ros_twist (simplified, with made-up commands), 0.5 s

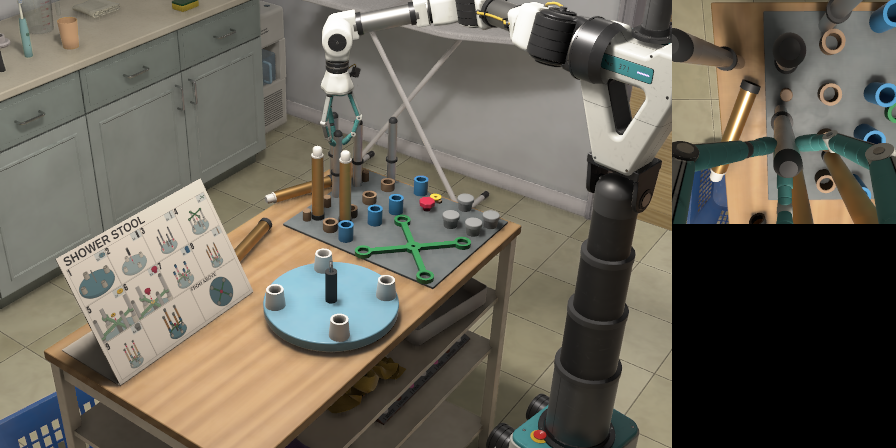R 148 -770 187, 1 1 -100, 34 94 1, 18, tips 0 -14 198, 15 10 199, -12 8 199. Base. Camera 1700 924 1383, -57 -62 -54, -74 67 0

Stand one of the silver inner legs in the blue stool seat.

twist: {linear: {x: 0.000, y: -0.001, z: 0.044}, angular: {x: 0.00, y: 0.00, z: 0.00}}
gripper: {position: 0.026}
thumb: {thumb_x: 0.000, thumb_y: 0.002, thumb_z: 0.000}
index: {index_x: -0.001, index_y: 0.001, index_z: 0.000}
middle: {middle_x: 0.000, middle_y: 0.000, middle_z: 0.000}
cmd_vel: {linear: {x: 0.000, y: 0.000}, angular: {z: 0.000}}
